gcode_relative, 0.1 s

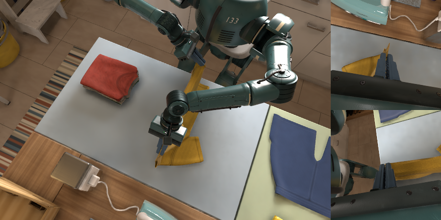R 275 56 185, -21 71 -67, 96 28 0, 2. L 649 167 179, 51 15 -85, 27 -96 -1, 4. Base. Camera 780 275 978, -30 -23 -93, -65 76 2

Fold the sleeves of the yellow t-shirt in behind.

T1 G91 G1 X1.5 Y-8.6 Z-8.0 A0.4 B0.3 C-0.2 S0.0
T2 G91 G1 X1.6 Y-7.9 Z-7.5 A-0.7 B0.0 C0.0 S3.0
